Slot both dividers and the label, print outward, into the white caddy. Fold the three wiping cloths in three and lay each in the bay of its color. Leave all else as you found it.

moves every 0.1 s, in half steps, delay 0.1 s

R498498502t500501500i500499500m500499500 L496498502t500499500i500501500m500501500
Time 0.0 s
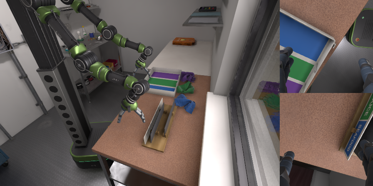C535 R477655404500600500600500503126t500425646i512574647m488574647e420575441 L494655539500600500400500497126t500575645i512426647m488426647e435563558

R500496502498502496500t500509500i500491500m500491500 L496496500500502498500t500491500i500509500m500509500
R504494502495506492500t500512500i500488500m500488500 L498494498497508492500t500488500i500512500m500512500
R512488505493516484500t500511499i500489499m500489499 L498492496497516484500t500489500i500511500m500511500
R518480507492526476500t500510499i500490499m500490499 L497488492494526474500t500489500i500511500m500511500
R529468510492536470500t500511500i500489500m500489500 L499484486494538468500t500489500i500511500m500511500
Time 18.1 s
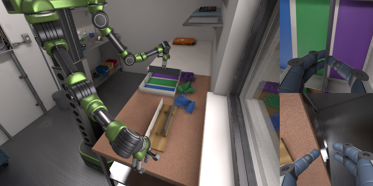C535 R493657337503600497444499417026t500478646i512521646m488521646e427593391 L552662586491599489536514592000t500508644i512493646m488493646e468620559

L496510500498500496500
L494516502498500494500
L494522502498500494500
L494532502
L494542500
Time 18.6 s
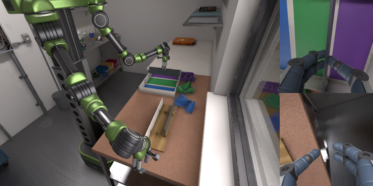C535 R493657337503600497444499417026t500478646i512521646m488521646e427593391 L552665586493599488536514592000t500508644i512493646m488493646e466621559

L496544500
L498540500500498498500
L498530502
L498518502t500479488i500520489m500520489
L496508500t500493497i500507497m500507497
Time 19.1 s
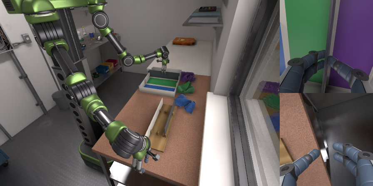C535 R493657337503600497444499417026t500478646i512521646m488521646e427593391 L552674586494599488536514592000t500508644i512493646m488493646e464622559

L496502500t500501500i500499500m500499500
Lt500502500i500498500m500498500
Lt500503500i500497500m500497500
Lt500504500i500496500m500496500
Lt500508500i500492500m500492500
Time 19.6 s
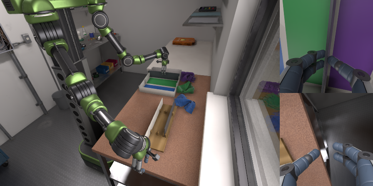C535 R493657337503600497444499417026t500478646i512521646m488521646e427593391 L552675586495599488535513593003t500511645i512491647m488491647e464622559

Lt500505501
hold
Lt500501501m500498500
hold
hold
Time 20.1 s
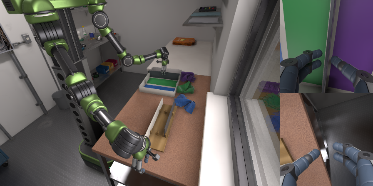C535 R493657337503600497444499417026t500478646i512521646m488521646e427593391 L552675586495599488535514593017t500518646i512483647m488483647e464622559

L500486500t500501500i500499500m500499500
L498472498500502500500
L497452492500504500500
L497440478500508500500
L495438454500514500500
